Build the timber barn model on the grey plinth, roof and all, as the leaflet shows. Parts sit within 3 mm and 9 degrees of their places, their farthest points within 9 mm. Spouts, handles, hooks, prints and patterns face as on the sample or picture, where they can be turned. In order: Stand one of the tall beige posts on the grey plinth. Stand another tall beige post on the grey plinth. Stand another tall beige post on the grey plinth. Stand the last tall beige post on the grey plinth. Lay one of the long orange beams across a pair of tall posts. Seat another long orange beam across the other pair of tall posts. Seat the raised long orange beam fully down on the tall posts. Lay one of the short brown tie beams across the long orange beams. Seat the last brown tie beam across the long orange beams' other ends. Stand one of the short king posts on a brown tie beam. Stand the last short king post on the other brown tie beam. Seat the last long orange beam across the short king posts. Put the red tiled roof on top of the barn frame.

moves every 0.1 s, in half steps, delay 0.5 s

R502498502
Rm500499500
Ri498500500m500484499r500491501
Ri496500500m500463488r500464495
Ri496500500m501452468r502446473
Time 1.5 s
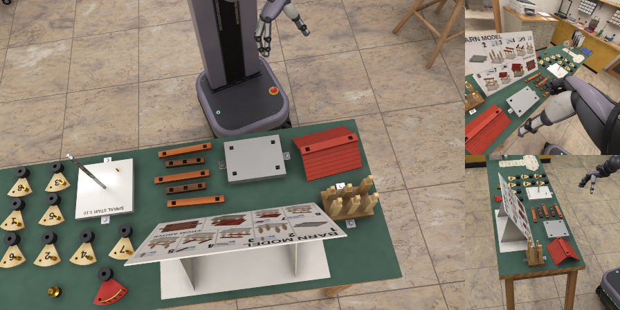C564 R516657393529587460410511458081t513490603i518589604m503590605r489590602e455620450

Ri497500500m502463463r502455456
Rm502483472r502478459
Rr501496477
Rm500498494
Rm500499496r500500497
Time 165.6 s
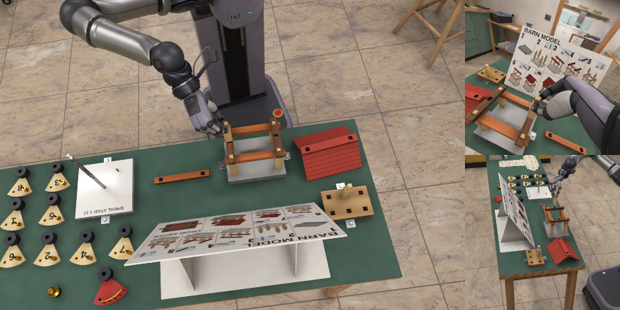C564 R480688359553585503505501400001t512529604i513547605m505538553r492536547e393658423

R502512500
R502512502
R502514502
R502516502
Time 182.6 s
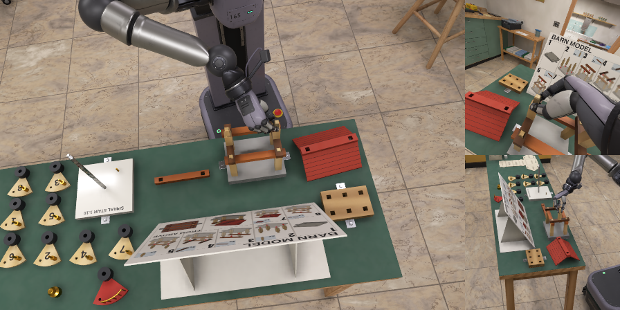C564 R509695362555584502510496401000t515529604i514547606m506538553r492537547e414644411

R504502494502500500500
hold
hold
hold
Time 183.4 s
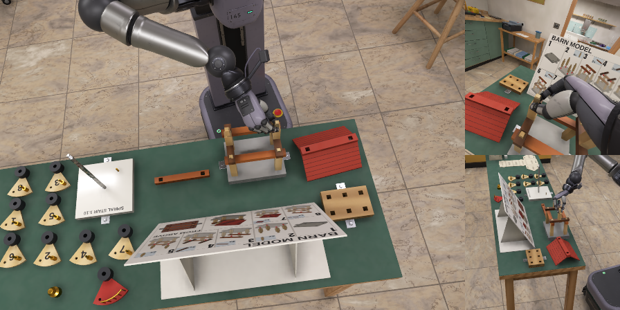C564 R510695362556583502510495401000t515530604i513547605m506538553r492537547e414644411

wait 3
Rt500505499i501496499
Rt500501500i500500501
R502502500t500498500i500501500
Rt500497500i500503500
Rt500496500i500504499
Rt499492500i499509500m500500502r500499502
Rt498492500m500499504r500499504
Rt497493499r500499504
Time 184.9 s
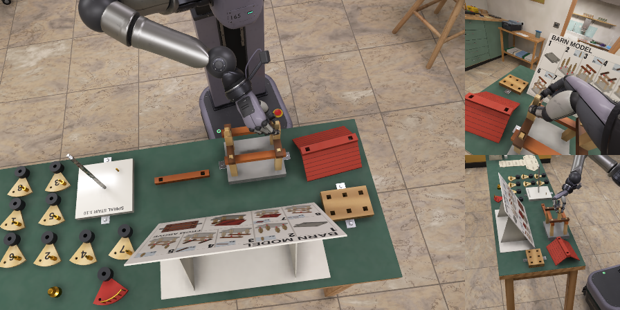C564 R510695362556583502510496401010t515523605i513554605m506537554r492536547e414644411

R492446499m500500502
R478424496500500502500
R453422490500500504500
R421438486500500506500
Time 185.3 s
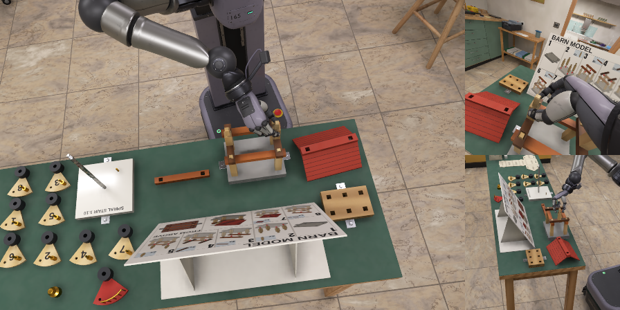C564 R510695362556583502510496401015t513519605i513558606m506536560r492535553e414644411

R395466480502498506500
R377494477502498506500
R370514474502498506500
R368526474501500508500
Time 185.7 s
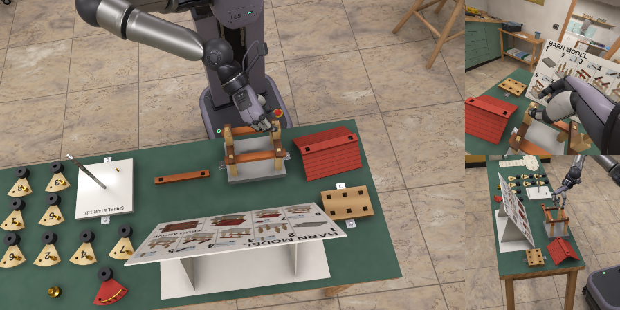C564 R508686361555583502510496401014t513520605i513558606m506536562r492534555e413642413

R371534476501500508500
R375540477503500508500
R383548477501500508500
R391556480501500508500
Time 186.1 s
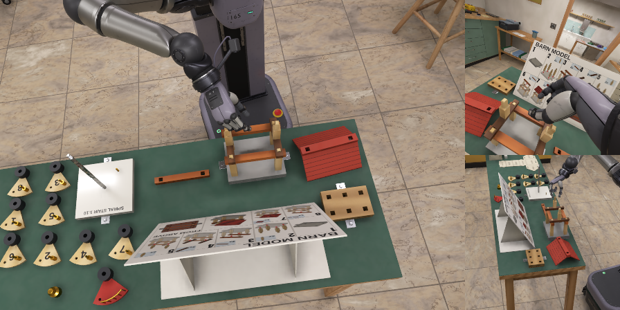C564 R488681357553585503511496401014t513520605i513558606m506536562r492534555e399649421

R403568481502500506500
R415578484502500506500
R429586487
R441590489502500504500
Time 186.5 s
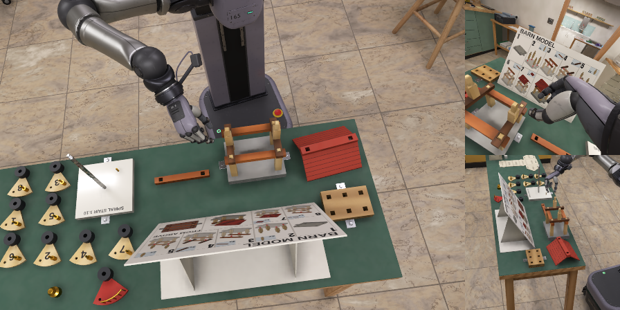C564 R469686354549587504511498401014t513520605i513558606m506536562r492534555e391658426

R454594493
R466596493
R476596496500500502500
R484592497
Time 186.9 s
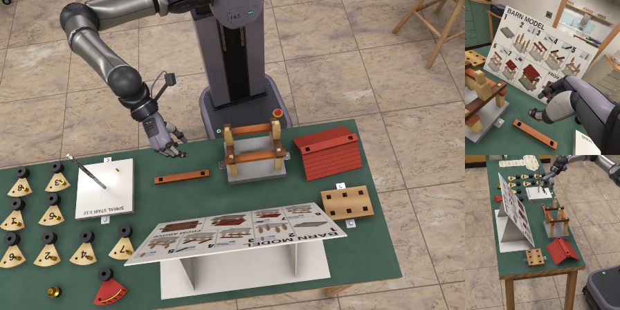C564 R453698350547588504511499401014t513520605i513558606m506536562r492534555e385669431

R490584499500500502500
R496570500
R500550500
R500528500
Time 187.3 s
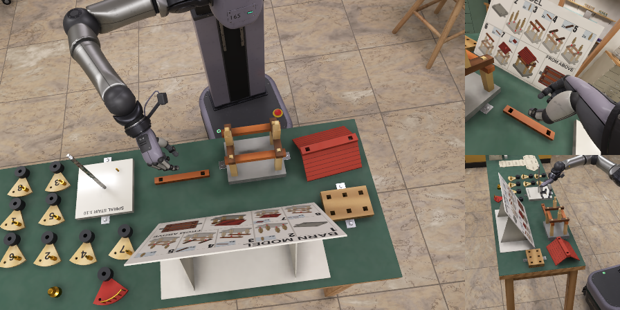C564 R445715349546589505512500401014t513520605i513558606m506536562r492534555e383677434

hold
hold
hold
R504510502
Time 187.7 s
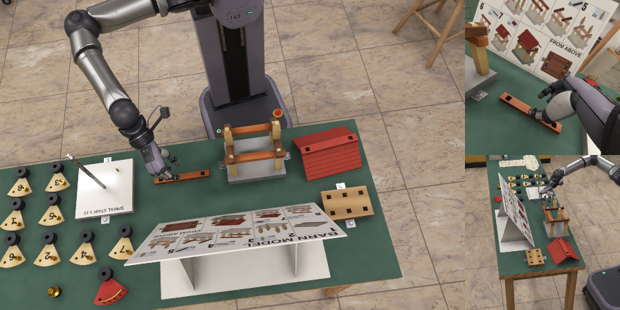C564 R443727348545589505512500401014t513520605i513558606m506536562r492534555e384677434

R506522502500498500500
R506534502
R504538500
R502534500
R502526500
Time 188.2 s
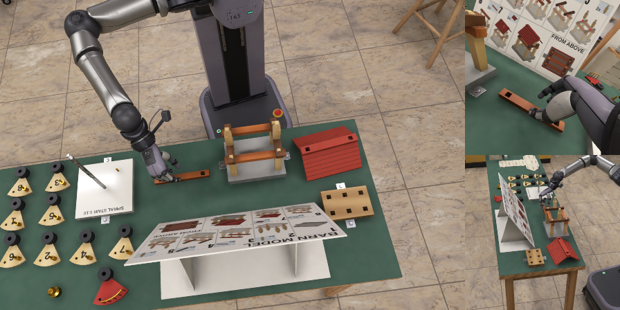C564 R443729348545589505512500401014t513520605i513558606m506536562r492534555e384677433

R502516502
hold
R502502502
Rt500505500i500495500
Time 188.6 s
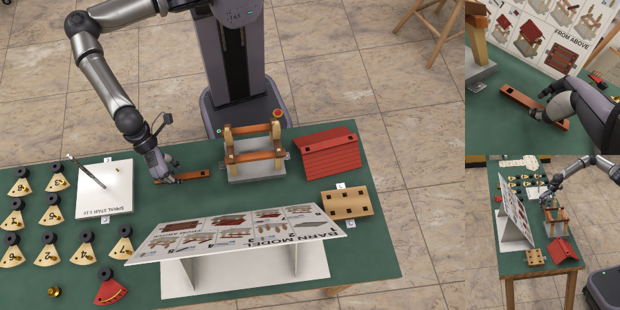C564 R444734348545589506512500401014t513520605i513558606m506536562r492534555e385676431

Ri500494500
Rt500505500i500494500
Rt500505500i501494500
Rt500505500i501497500
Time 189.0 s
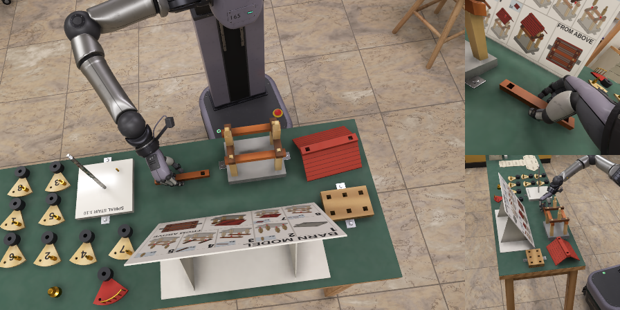C564 R444737349545589506512500401014t513520605i513558606m506536562r492534555e385675431

Rt501514496i502486495m500500499r500500499
Rt503527488i505473487m500500498r500500497
Rt503529486i505471485m500500497
Rt502521491i504480491
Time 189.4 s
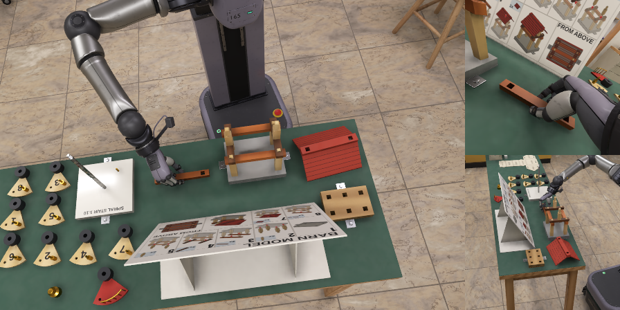C564 R444737349545589506512500401008t513524605i513553606m506536562r492534555e385675431

Rt501516494i503483493m500500497r500500498
Rr500500498
Rt501517494m500500497r500500498
hold
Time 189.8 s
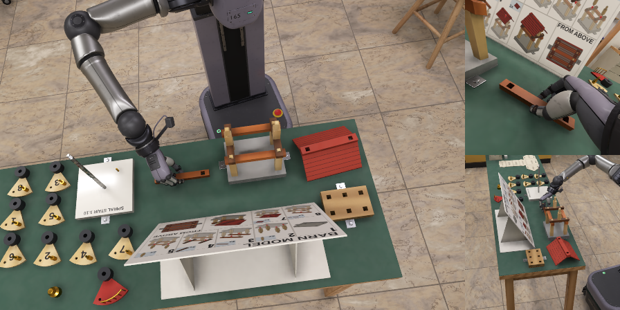C564 R444737349545589506512500401005t513526605i513551605m506536561r492534554e385675431

Rm500500497r500500498
hold
R502488500
R502470500m500501498r500501498
R502444500
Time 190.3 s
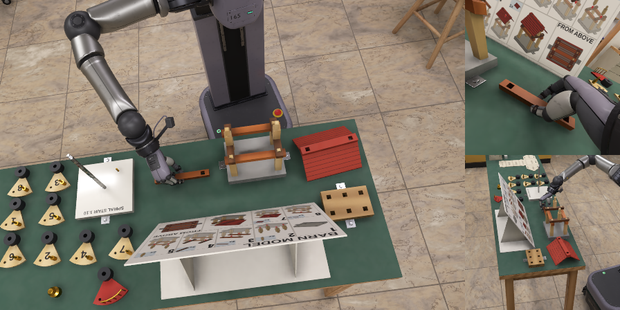C564 R444737349545589506512500401005t513526604i513551605m506536557r492534551e385675431

R504422502
R506406504
R508394505r500501499
R512388503
R516384505
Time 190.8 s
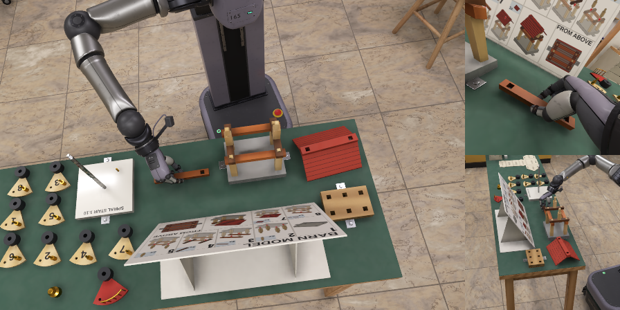C564 R444734348545589506512500401006t513526604i513551605m506537553r492535548e385676432

R522382506
R529382508
R539382511500502500500
R549384514
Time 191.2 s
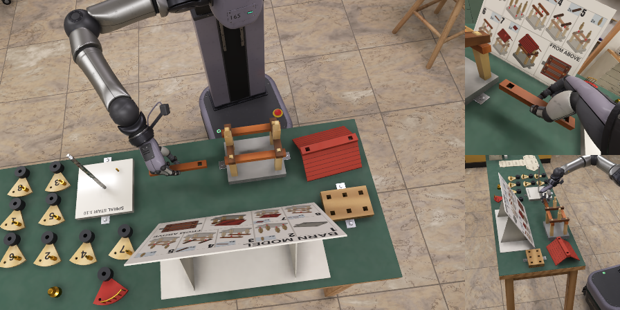C564 R444720349545589505512500401006t513526604i513551605m506538553r492535547e384677434

R565390517
R583402522
R604420526
R622442531500502498500
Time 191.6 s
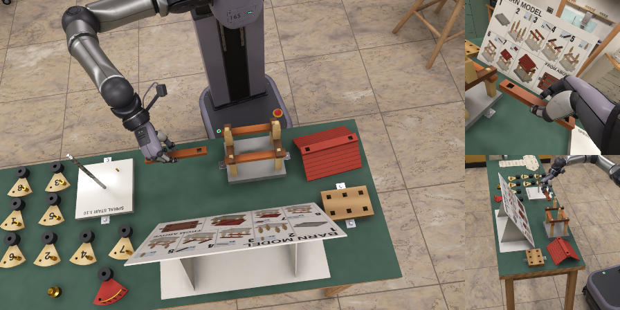C564 R448701349545589505512500401006t513526604i513551605m506538553r492536547e384673433

R634462534t502519493i504481492
R640478535t502523491i504478490e561428461
R636492534500502500500t503526489i502474487
R626510532t507528487i497472484
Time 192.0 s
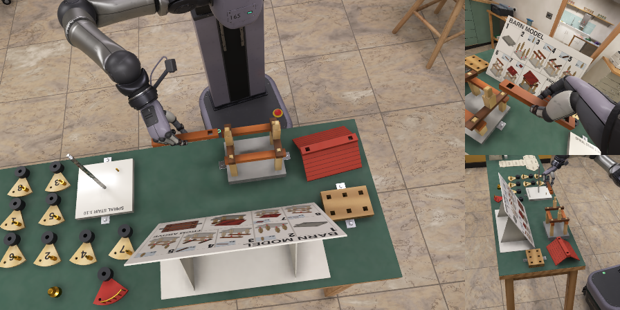C564 R461682353545589505511500401006t513526604i513551605m506538553r492536547e389660428

R600528526t511531484i502469481
R563542517t512534481i506466478
R531540510t511532483i505469481r499501500
R510526505t509526489i504476488m500501499
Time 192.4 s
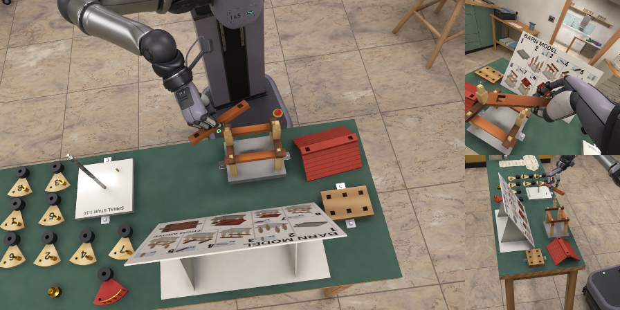C564 R480677357545589504510500401003t509528603i520550605m506538553r492536547e395651424

Rt506518493i503483493r500501499
Rt502517494i502484494
Rt499517494
Ri502483493
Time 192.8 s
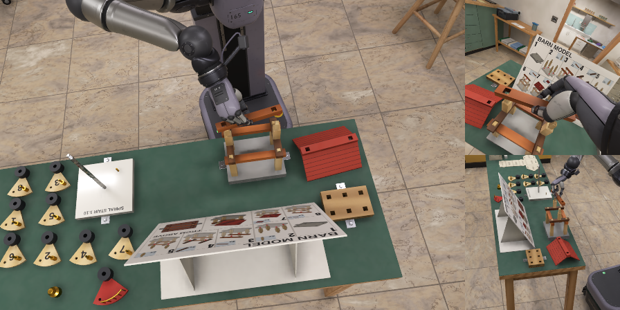C564 R495683361545589504509500400005t512527604i514550605m506538553r492536547e406643418

hold
R502496500496494502500
R502494500494490504500
R500490498487480507500
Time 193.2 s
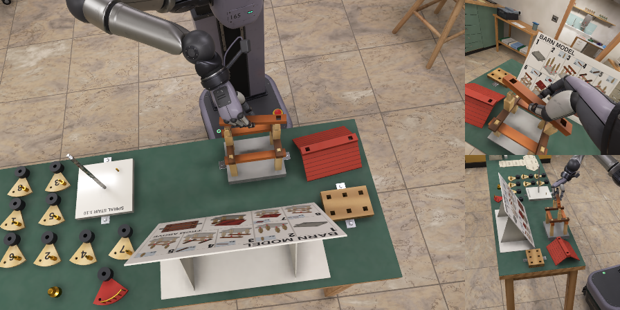C564 R495684361545589504510500400006t517527604i513551605m506538552r492537546e406643418

R500490498485476511500
R500498498485476511500t498517494r500500501
R500506500489482507500
R502508500
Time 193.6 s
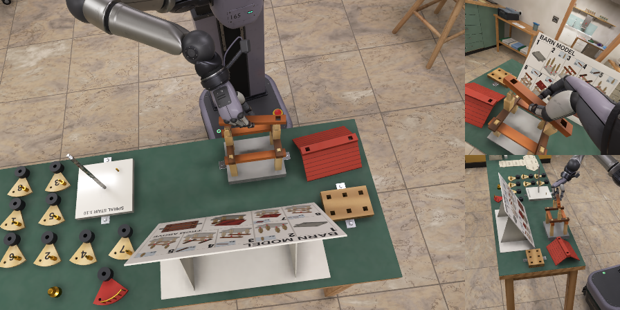C564 R495684361545589504511499401006t517526604i513551605m506538552r492537546e406643418

hold
R502502502
hold
hold
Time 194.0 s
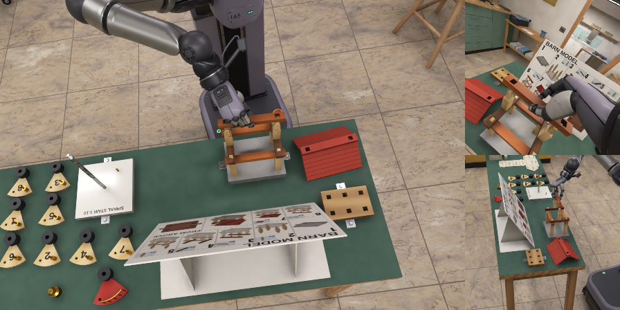C564 R495684361540592503523493403006t516526604i513551605m506538552r492537546e405644418

hold
R502498502500504500500
R502496502502508500500
R502496502504512498500
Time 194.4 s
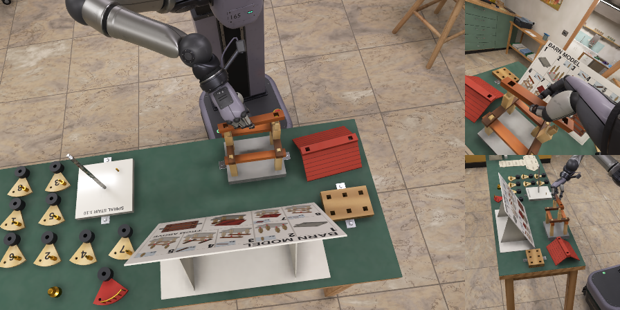C564 R495685361539592502526491404006t514526604i513551605m506538552r492537547e405645418

R502496502504516496500
R502498502504516496500
R502500502502512498500
R502500502502508500500
hold
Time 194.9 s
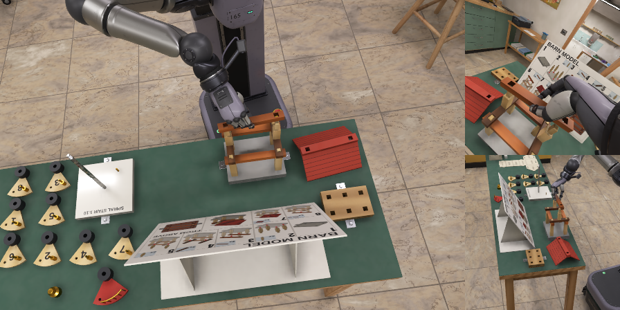C564 R495685361539592502524492403006t514526604i513551605m506538552r492537547e405644418

hold
Rt499516494
hold
hold
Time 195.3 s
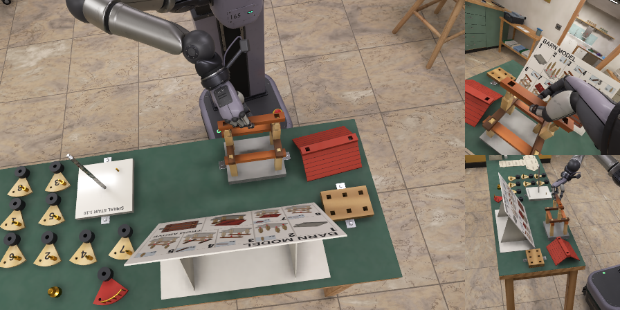C564 R495684361541591501515494401006t514526604i513551605m506538552r492537547e406643418

R502502500
R502506500502500498500
R504510500502502498500
R502512502
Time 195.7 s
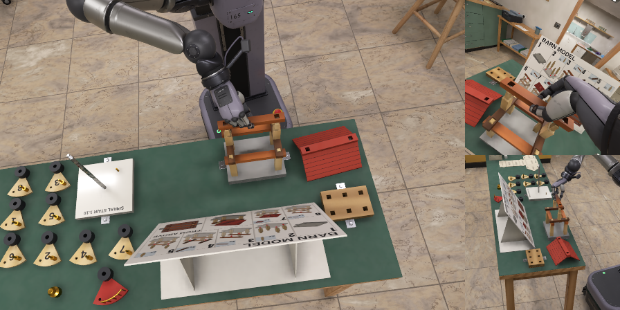C564 R495685361541591500515494401006t513526604i513551605m506538552r492537547e406643418

R502512502t503517494
R502512502
R502514502
R502514502
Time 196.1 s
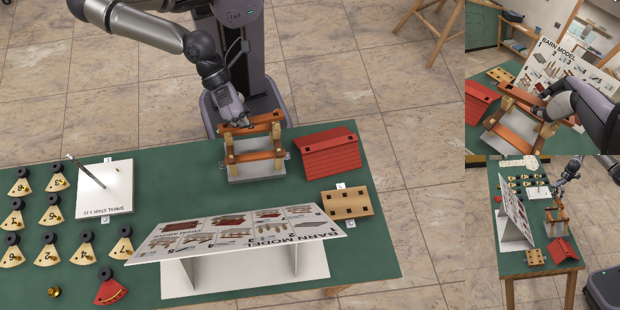C564 R495685360541591501515495401006t512526604i513551605m506538552r492537547e406643418

R502514502
R502498500t503520493i504480491
hold
hold
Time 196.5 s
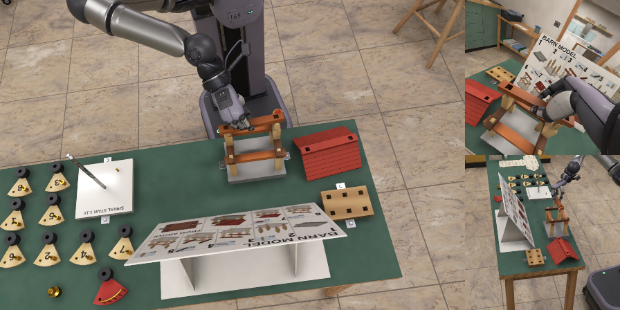C564 R495687361541591501514495401006t512526604i513551605m506538552r492537547e406643418

hold
hold
hold
R502490502t502517494i503484493
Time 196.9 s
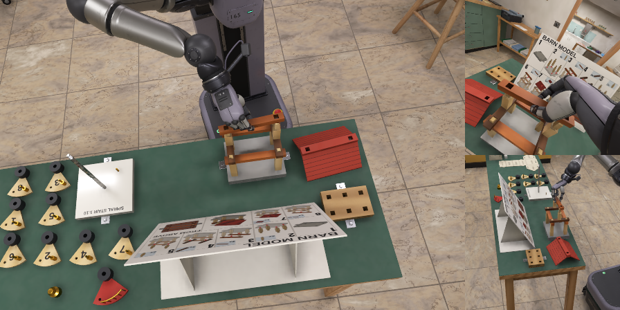C564 R495687361542591501514494401006t513526604i513551605m506538552r492537547e406644417

R502480502
R502480502
hold
R502494502
hold
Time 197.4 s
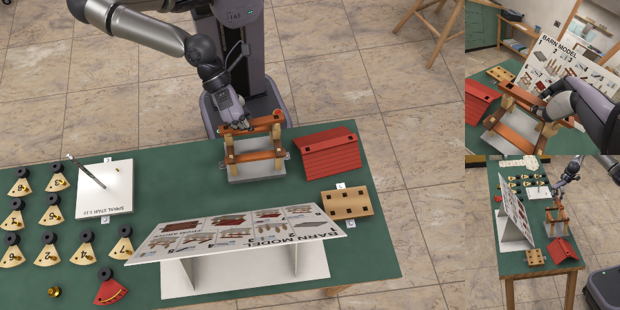C564 R495687361541591501514495401006t513526604i513551605m506538552r492537547e406643418

hold
hold
R502500500502502500500
R502502500506506500500
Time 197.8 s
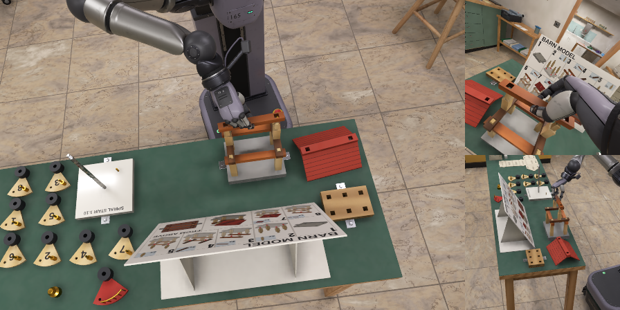C564 R495685361541591501514495401006t513526604i513551605m506538552r492537547e406643418

R502506500508510501500
R502510502508510501500
R502512502506508500500
R502514502
R502514502
R502514502
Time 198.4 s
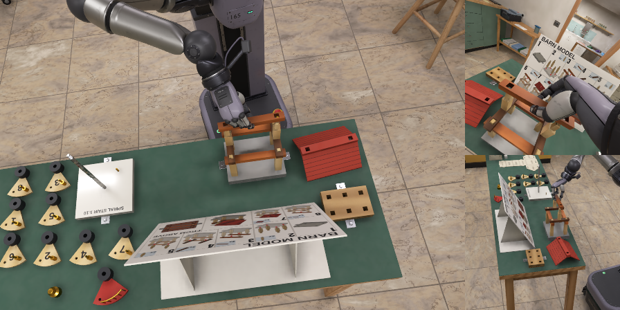C564 R495685361541591502512497401006t513526604i513551605m506538552r492537547e407642418

R502514500
R502514500500498500500
R502514500
R502514500
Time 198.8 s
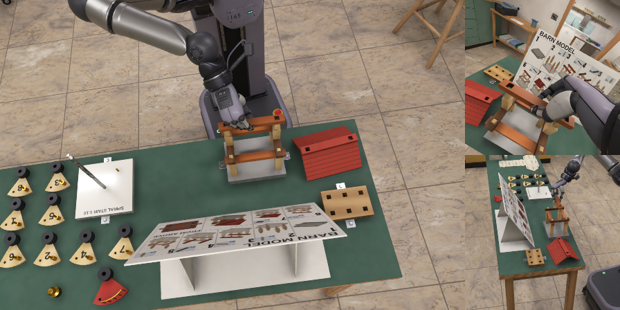C564 R495687361541591503508500400006t513526604i513551605m506538552r492537547e408642417

R502510500
hold
R502502502
R502498502t503518494i503482493
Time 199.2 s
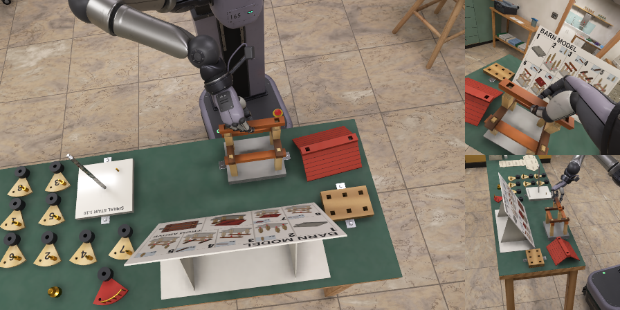C564 R495689361541591503508500400006t513526604i513551605m506538552r492537547e408642417

Rt503517495i503484494
hold
hold
hold
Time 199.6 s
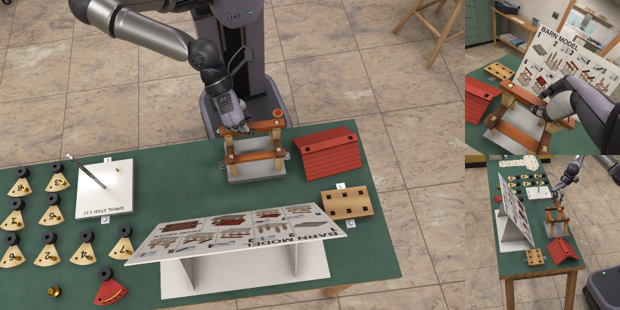C564 R495691360542591503509500400006t513526604i513551605m506538552r492537547e408643416

hold
Rt501509497i501490497
Rt500501500i500499500
Rt500499500i500501500
Rt500497500i500502500
Rt500497500i500503500
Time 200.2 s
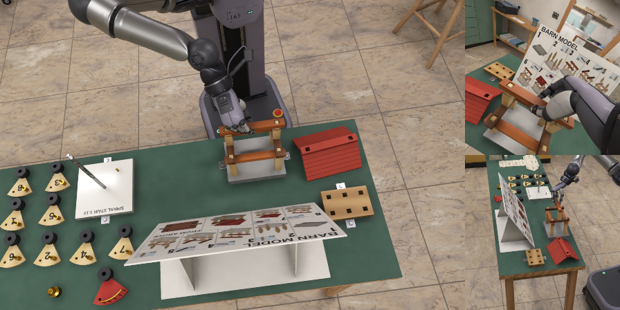C564 R495691361541591504509500400008t513525605i513553605m506538552r492537547e407643416

Rt500496500i500504500
Rm500500501r500500501
Rm500499505r500499504
Rm500498506r500499504
Ri499501500m499500505r500499504
R502494500500502500500m499500505r500499504
R502484502500506500500t499500500m499500504r500499504
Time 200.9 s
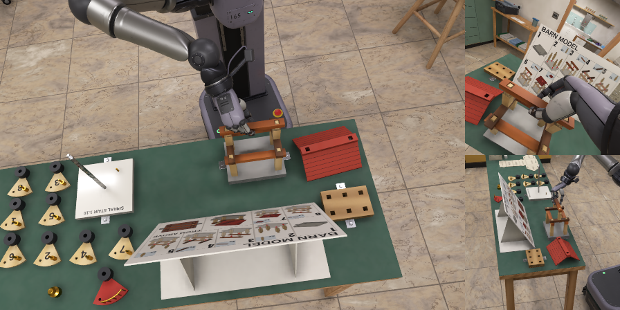C564 R495691361541591504509500400013t513522605i513556605m506538552r492537547e408643416

R502476502502514502500t500493500i500507500m500500502r500499503
R502474504502524504500t500485500i500515500m500500502r500499502
R502478504504534504500t500477500i500523500
R504484504506542506500t500478500i500521500
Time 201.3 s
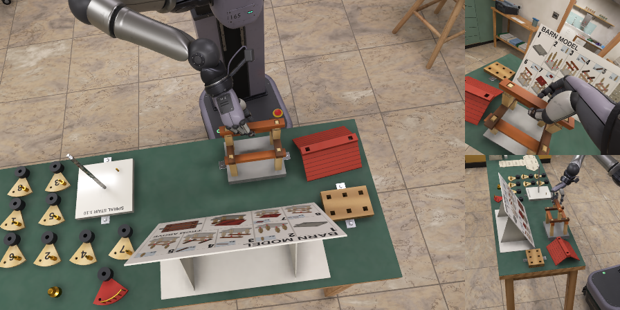C564 R495691361541591504509500400014t513520605i513557605m505537558r492536551e408643416

R504488502506546506500i500514499
R504490502506548506500
R504492502506548506500
R504492504506548506500
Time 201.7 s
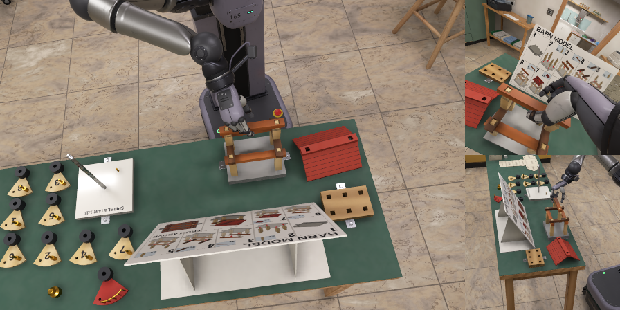C564 R495687361540592500497501400034t513508605i513572606m505537562r492534555e410639417

R504494504505548508500
R504494504505548508500
R504496504505546508500
R504496502506546506500
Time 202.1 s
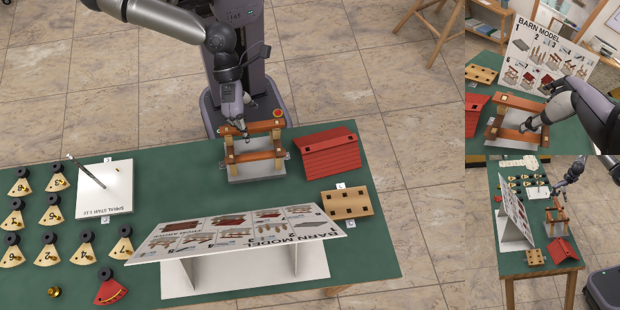C564 R495686361536593493471504404055t513493604i513586605m505537562r492534555e418633417

R504496502506548506500
R504496502506548506500
R504496504505548508500
R504496502505546508500
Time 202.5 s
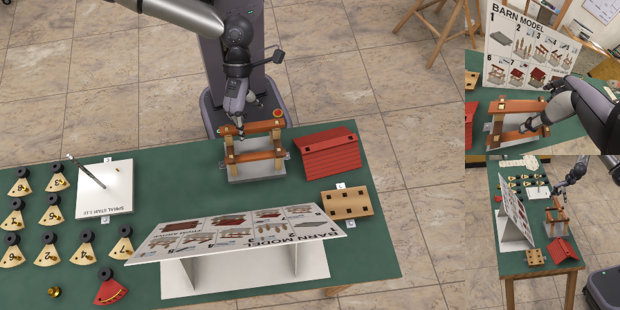C564 R495685361529595487447505416056t513493604i513586605m505537562r492534555e427628417

R504496502505546508500
R504496502506548506500
R504496502506548506500
R504498502506548506500
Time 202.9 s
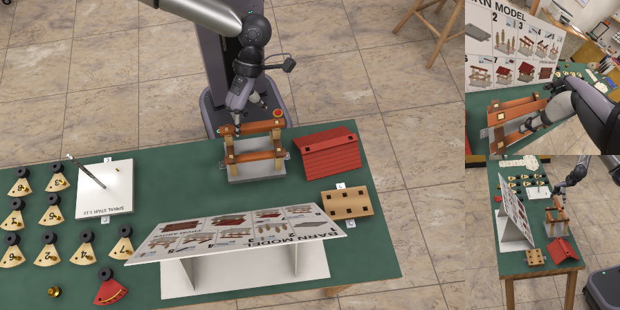C564 R495685361523596484428506431056t513493604i513586605m505537562r492534555e434626417

R504498502506546506500
R504498502505544508500
R504500502504538506500
R504504502502530504500
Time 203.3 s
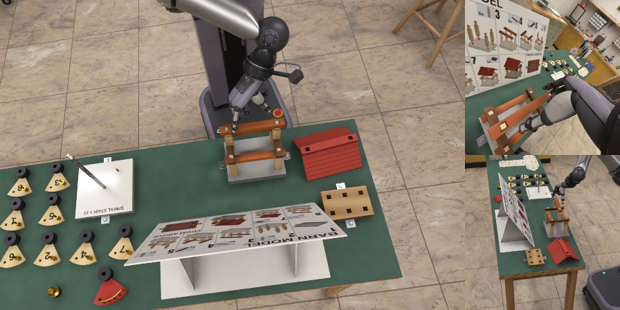C564 R495684361514597482412504452056t513493604i513586605m505537562r492534555e444625416

R502506502502520502500
hold
hold
hold
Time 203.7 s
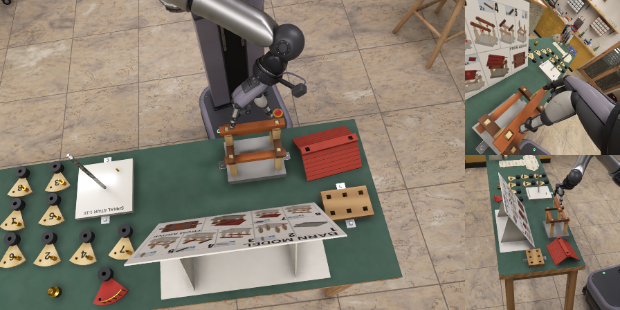C564 R496684361506598482403502477056t513493604i513586605m505537562r492534555e453627414

hold
R502502502
R502506502498500502500
R502510502
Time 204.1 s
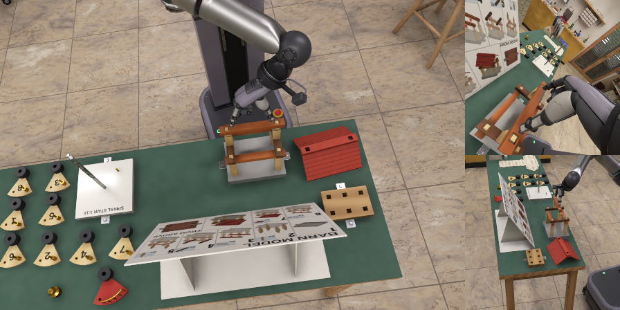C564 R496685361503599483401501488056t513493604i513586605m505537562r492534555e457629413

R502512502
R502514502
R500514502
R500514502
R500514502
R502518500
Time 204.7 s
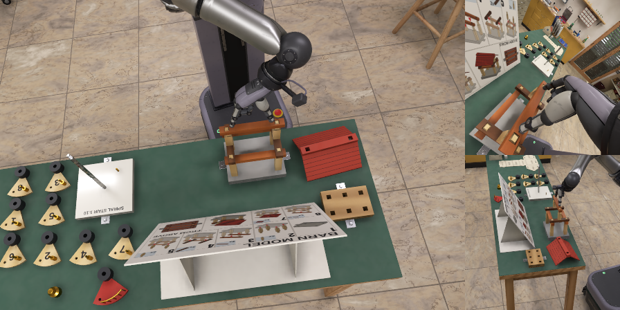C564 R496686361502598482401500488056t513493604i513586605m505537562r492534555e457629413

R502520500
R502522500502498502500t499501500
R502522500
R502524500
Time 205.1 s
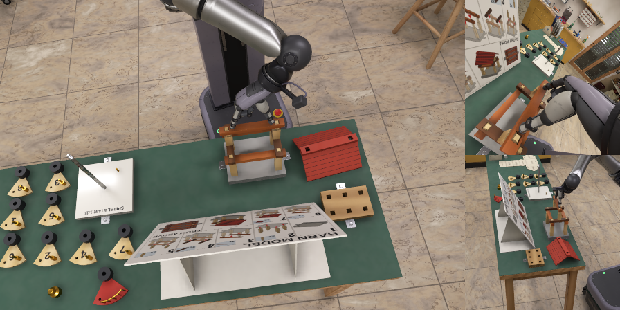C564 R496688361502598482401500488056t513493604i513586605m505537562r492534555e457629412

R502526500
R502526500t498504501
R502528500
R502532498i500498501
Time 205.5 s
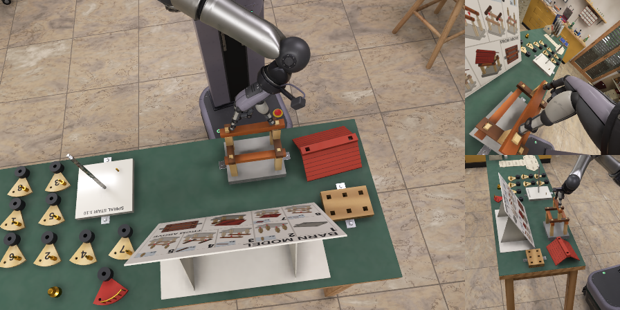C564 R495690361503598482401501488058t513491604i513586605m505537562r492534555e457630412

R502538498t497504501i499498501
R502542498
R502502494502500500500t496505501i498497501
R502502494502500502500
